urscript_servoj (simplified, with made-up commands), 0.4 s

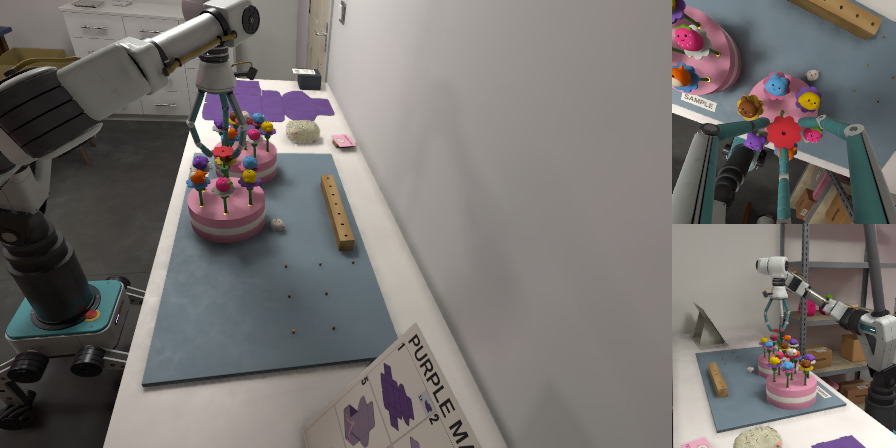R joints 142 34 -102 85 -61 102 -33, 564 -109 224, 1 0 -100, -12 -99 0, 50, tips 0 -32 200, 27 16 199, -27 16 200. Torso joints 166. Base. Camera 642 -926 652, 20 76 -62, 98 -18 11
servoj([2.4780, 0.6020, -1.7831, 1.4838, -1.0690, 1.7810, -0.5729])
rq_move(182)
set_thumb([0.000, -0.032, 0.200])
set_index([0.027, 0.016, 0.199])
set_middle([-0.027, 0.016, 0.200])
set_torso([0.166])
set_base([0.000, 0.000, 0.0000])

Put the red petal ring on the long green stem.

servoj([2.4673, 0.6027, -1.7802, 1.5033, -1.0675, 1.7659, -0.5550])
rq_move(186)
set_thumb([0.000, -0.031, 0.199])
set_index([0.026, 0.015, 0.200])
set_middle([-0.026, 0.015, 0.199])
set_base([0.000, 0.000, 0.0003])
